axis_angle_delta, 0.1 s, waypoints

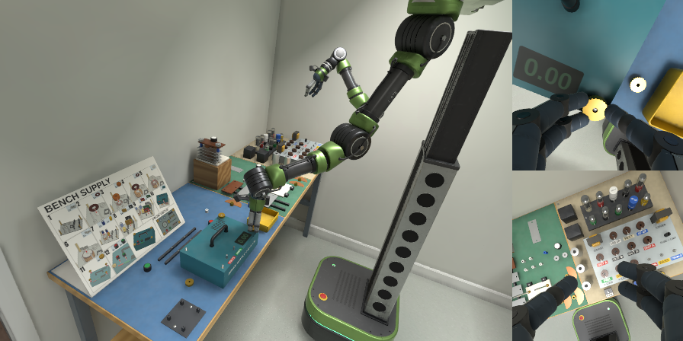R 534 -266 1243, 37 -4 -93, -26 -96 -6, 42, tips 0 -30 145, 12 29 147, -12 29 146. L 436 535 898, 0 1 -100, 32 -95 -1, 16, tips 0 16 145, 12 -18 146, -12 -15 146. Base. Camera 111 1299 1556, 36 -81 -46, -89 -45 9

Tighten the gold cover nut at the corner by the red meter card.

right position: 0.0 0.0 0.0; gripper: 4.1; thumb: 0.0 0.0 0.0; index: 0.0 0.0 0.0; middle: 0.0 0.0 0.0
left position: -0.2 0.0 0.0; rotation: -0.01 0.01 -1.00 48.7; gripper: 0.2; thumb: 0.0 -0.8 -0.3; index: 0.0 0.4 -0.1; middle: 0.0 0.6 -0.2
base: 0.0 0.0 0.0
